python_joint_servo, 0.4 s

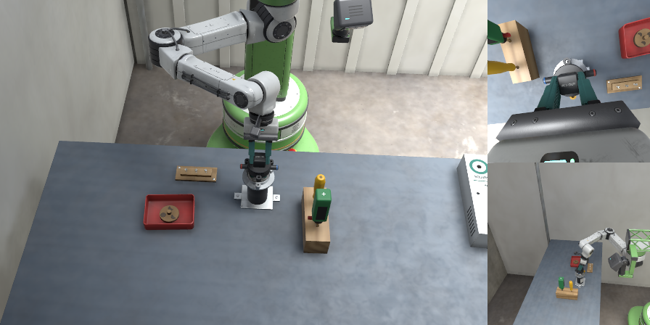R joints 64 95 -81 118 -98 84 55, 769 -31 1059, 34 1 -94, 1 -100 0, 35. Torso joints 414. Base. Camera 1807 -57 2344, -62 -1 -78, -4 100 2
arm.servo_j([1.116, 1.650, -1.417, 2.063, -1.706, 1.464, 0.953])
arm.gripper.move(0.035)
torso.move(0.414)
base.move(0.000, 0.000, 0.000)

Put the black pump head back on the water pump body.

arm.servo_j([1.116, 1.636, -1.437, 2.066, -1.729, 1.453, 0.955])
arm.gripper.move(0.000)
